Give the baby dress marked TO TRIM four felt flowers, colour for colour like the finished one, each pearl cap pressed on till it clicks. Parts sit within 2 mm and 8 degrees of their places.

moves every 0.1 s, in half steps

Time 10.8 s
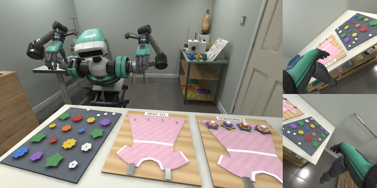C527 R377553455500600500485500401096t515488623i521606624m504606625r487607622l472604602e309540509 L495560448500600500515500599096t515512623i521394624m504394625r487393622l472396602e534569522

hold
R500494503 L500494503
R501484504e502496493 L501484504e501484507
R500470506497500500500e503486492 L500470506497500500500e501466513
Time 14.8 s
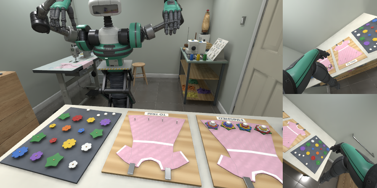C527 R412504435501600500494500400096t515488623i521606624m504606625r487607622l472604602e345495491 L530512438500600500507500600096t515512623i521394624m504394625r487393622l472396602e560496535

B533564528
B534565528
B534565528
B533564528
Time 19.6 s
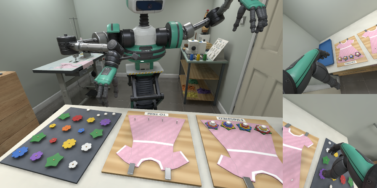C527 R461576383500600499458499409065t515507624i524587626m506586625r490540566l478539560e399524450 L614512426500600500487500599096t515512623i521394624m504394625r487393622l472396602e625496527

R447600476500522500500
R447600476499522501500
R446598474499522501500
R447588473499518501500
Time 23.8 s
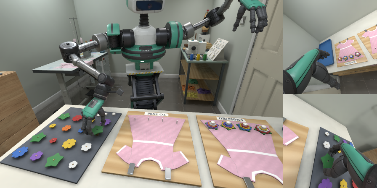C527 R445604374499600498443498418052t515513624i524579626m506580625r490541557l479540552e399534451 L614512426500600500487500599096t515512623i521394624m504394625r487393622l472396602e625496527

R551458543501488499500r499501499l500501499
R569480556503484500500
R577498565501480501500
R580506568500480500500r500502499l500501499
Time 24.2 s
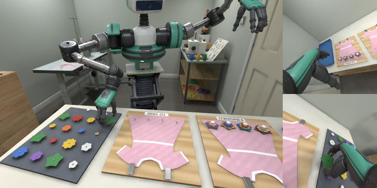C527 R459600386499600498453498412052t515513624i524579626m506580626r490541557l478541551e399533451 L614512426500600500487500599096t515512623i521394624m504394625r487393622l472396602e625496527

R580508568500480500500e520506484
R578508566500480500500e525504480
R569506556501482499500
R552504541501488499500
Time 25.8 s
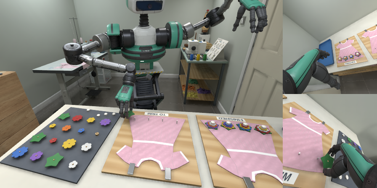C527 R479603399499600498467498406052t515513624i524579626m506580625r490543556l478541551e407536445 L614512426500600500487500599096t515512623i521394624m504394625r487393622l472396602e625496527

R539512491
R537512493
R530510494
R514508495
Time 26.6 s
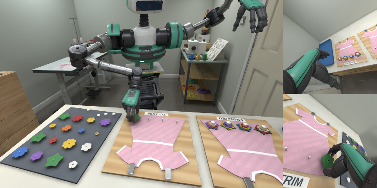C527 R486607397499600498467498406052t515513624i524579626m506580625r490543556l478541551e414538441 L614512426500600500487500599096t515512623i521394624m504394625r487393622l472396602e625496527

R500504500
R500502500
hold
hold
R500508500
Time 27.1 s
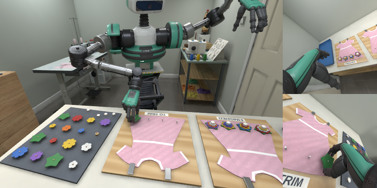C527 R486607397499600498467498406052t515513624i524579626m506580626r490543556l478541551e414538441 L614512426500600500487500599096t515512623i521394624m504394625r487393622l472396602e625496527

R500514500t500509499i499495499m501495499
Rt500503500i500498500m500498500
Rt500499500i500501500m500501500
Rt500499500i500502500
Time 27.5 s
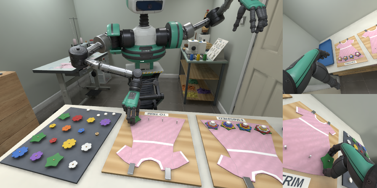C527 R486609397499600498467498406054t515511624i524580626m506581626r490543556l478541551e414539441 L614512426500600500487500599096t515512623i521394624m504394625r487393622l472396602e625496527

Rt500499500i500502500m500502500
Rt500498500i500503500m500503500
Rt500495500i500506500m500506500r500499501l500499501
Rr500499502
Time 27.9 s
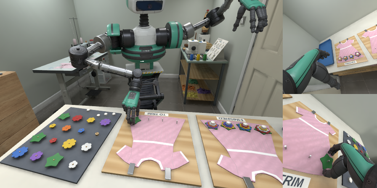C527 R486609397499600498467498406062t515508624i524585626m506585626r490542556l478541551e414539441 L614512426500600500487500599096t515512623i521394624m504394625r487393622l472396602e625496527

Rr500498506l500499504
Rr500499504l501499504
Rl501499506
Rr500498503
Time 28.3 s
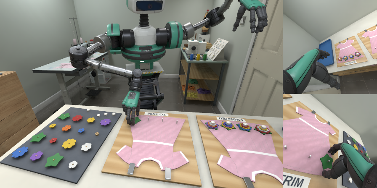C527 R486609397499600498467498406066t515506624i524587626m506587626r490541561l479539556e414539441 L614512426500600500487500599096t515512623i521394624m504394625r487393622l472396602e625496527

Rr500498503l500500503
Rr500499503l500500502
Rr500500502
hold
R500490500r500501502
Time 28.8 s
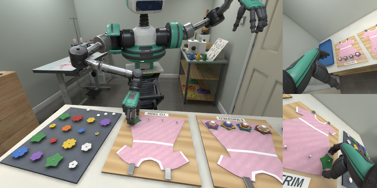C527 R486609397499600498467498406066t515506624i524587626m506587626r490539565l478539559e414539441 L614512426500600500487500599096t515512623i521394624m504394625r487393622l472396602e625496527

R499468501
R480452499t500505500i500496500m500495500
R446450495i500498500m500498499
R411464493t500502500m500498500
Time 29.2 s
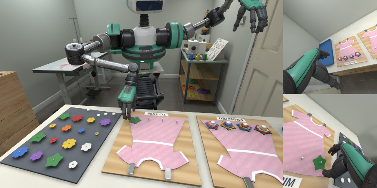C527 R479600396499600498467498406060t515510624i524585626m506584625r490540566l478539559e409536443 L615512426500600500487500599096t515512623i521394624m504394625r487393622l472396602e625496527

R391482492t500502500i500499500m500499500
R384498490t500506500i500497500m500496500r500500499
R386508492t500501500i500499500m500499500r499500500
R403516492t500506500i500497500m500497500r500500499
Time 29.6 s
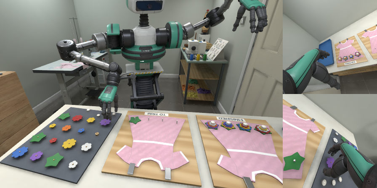C527 R459600395500600498467498406054t515513624i524583626m506582625r490540566l478539559e393532457 L614512426500600500487500599096t515512623i521394624m504394625r487393622l472396602e625496527

R427522495t500498500i500499500m500501500r500500501
R456520497
R482512498m500501500
hold
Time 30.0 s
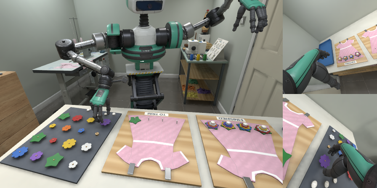C527 R449604394500600498467498406056t515511624i524582626m506583625r490540566l478539559e388532464 L614512426500600500487500599096t515512623i521394624m504394625r487393622l472396602e625496527

hold
R500498500
hold
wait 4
R502514496
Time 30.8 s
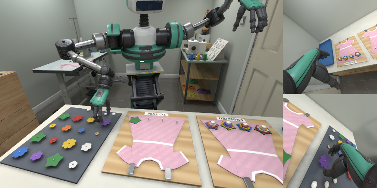C527 R449603394499600498467498406056t515511624i524582626m506583625r490540566l478539559e388532463 L614512426500600500487500599096t515512623i521394624m504394625r487393622l472396602e625496527

R503528492
R502532493
R500524497
R500516500
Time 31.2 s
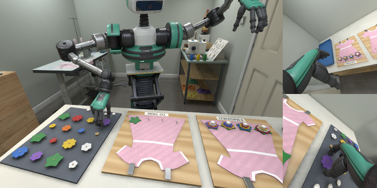C527 R449609393499600498467498406056t515511624i524582626m506583625r490540566l478539559e389534462 L614512426500600500487500599096t515512623i521394624m504394625r487393622l472396602e625496527

hold
hold
hold
Rt500505500i500495500m500495500
hold
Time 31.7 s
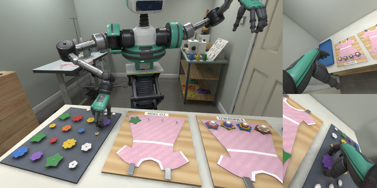C527 R449610393499600498467498406055t515512624i524581626m506582625r490540566l478539559e389534462 L614512426500600500487500599096t515512623i521394624m504394625r487393622l472396602e625496527

Rt500505500i500495500m500495500
Rt500504500i500495500m500495500
Rt500499500i500495500m500495500
Rt500501500i500499500m500499500
Rt500506499i500498499m500498499r500500499
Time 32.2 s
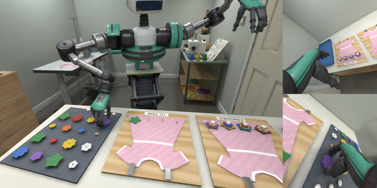C527 R449610393499600498467498406047t515514624i524575626m506576626r490540566l478539559e389534462 L614512426500600500487500599096t515512623i521394624m504394625r487393622l472396602e625496527

Rt501511499i500497499m500497499r500500497l501500497
Rt501513498i499495499m500495498
Rr500500497
Ri499493499m500494498r500500497l501500498
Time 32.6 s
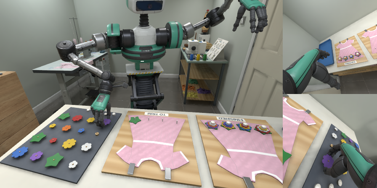C527 R449610393499600498467498406044t515517624i524576625m506576625r490540563l479539556e389534462 L614512426500600500487500599096t515512623i521394624m504394625r487393622l472396602e625496527

Rm500494499r500500497l501500498
Rr500500497l500500498
hold
Rt501512499r500500497l500500498
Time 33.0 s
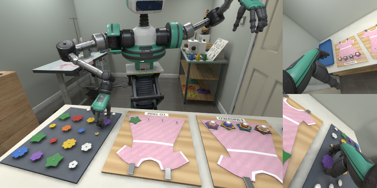C527 R449610393499600498467498406044t515517624i524575625m506576625r490540560l479540554e389534462 L614512426500600500487500599096t515512623i521394624m504394625r487393622l472396602e625496527

R500498500
R500482500
R504464502r500501498l500501499
R525450507e505482490
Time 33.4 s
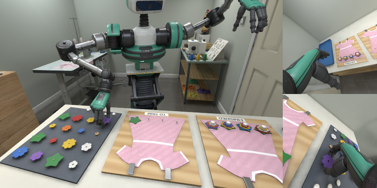C527 R449607393499600498467498406044t515517624i524575625m506576625r490540558l479540553e389533462 L614512426500600500487500599096t515512623i521394624m504394625r487393622l472396602e625496527

R550450513e519484474
R577470515r499501499l500501499
R594492519
R601508521
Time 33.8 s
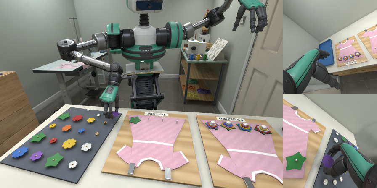C527 R463600396499600498467498406044t515517624i524575625m506576625r490541557l478541551e395532454 L614512426500600500487500599096t515512623i521394624m504394625r487393622l472396602e625496527

R597506519r500502499
R576504517
R553502513
R527502508
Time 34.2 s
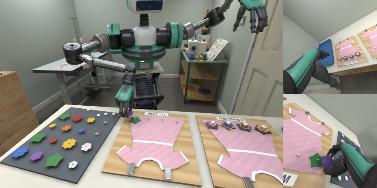C527 R479601399499600498467498406044t515517624i524575625m506576625r490543556l478541551e407535445 L615512426500600500487500599096t515512623i521394624m504394625r487393622l472396602e625496527

hold
R500500500
hold
hold
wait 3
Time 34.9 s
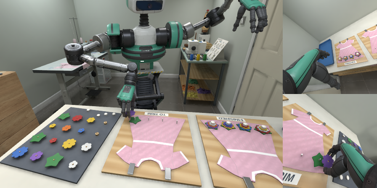C527 R480601399499600498467498406044t515517624i524575625m506576625r490543556l478541551e408536444 L614512426500600500487500599096t515512623i521394624m504394625r487393622l472396602e625496527

R513506496
R526514492
R534518490
R531518493
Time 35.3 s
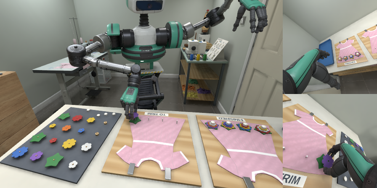C527 R485604398499600498467498406044t515517624i524575625m506576625r490543556l478541551e412537442 L614512426500600500487500599096t515512623i521394624m504394625r487393622l472396602e625496527

R519514494
R503510497
R494506497
R493506498
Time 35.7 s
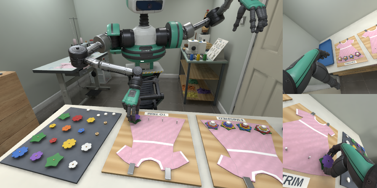C527 R486606397499600498467498406044t515517624i524575625m506576625r490543556l478541551e414538441 L614512426500600500487500599096t515512623i521394624m504394625r487393622l472396602e625496527

R499506499
R500506500
hold
hold
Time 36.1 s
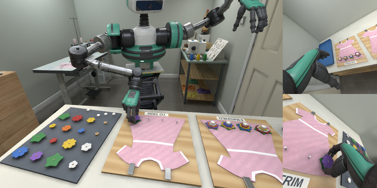C527 R486607397499600498467498406044t515516625i524575625m506576625r490543556l478541551e414539441 L614512426500600500487500599096t515512623i521394624m504394625r487393622l472396602e625496527

hold
R500504500
R501510501t500509499i500495500m500496500
Rt500503500i500498500m500499500
Rt500499500i500501500m500501500
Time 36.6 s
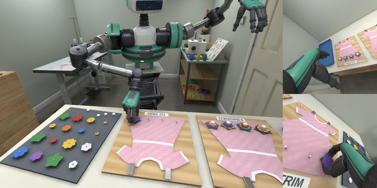C527 R486609397499600498467498406045t515516625i524576626m506576625r490543556l478541551e414539441 L614512426500600500487500599096t515512623i521394624m504394625r487393622l472396602e625496527

Rt500499500
Rt500498500i500502500m500502500
Rt500498500i500503500m500503500
Rt500495500i500505500m500506500r500499501l500499501
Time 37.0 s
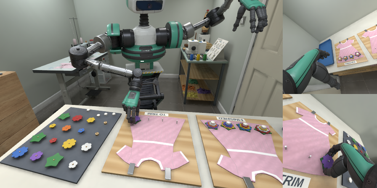C527 R486609397499600498467498406049t515514625i524578625m506578625r490543556l478541551e414539441 L614512426500600500487500599096t515512623i521394624m504394625r487393622l472396602e625496527

Rt500496500i500505500r500499502l501498503
Rt500498500r500498506l501498505
Rr500499504l500499503
Rr500497504l500500502
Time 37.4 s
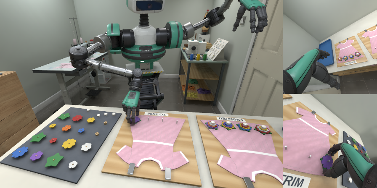C527 R486609397499600498467498406057t515510625i524582625m506583625r490541561l479539555e414539441 L614512426500600500487500599096t515512623i521394624m504394625r487393622l472396602e625496527

Rr500498503l500500502
Rr500499503
Rr500500502
Rr500500502l501500502
Rr500501502
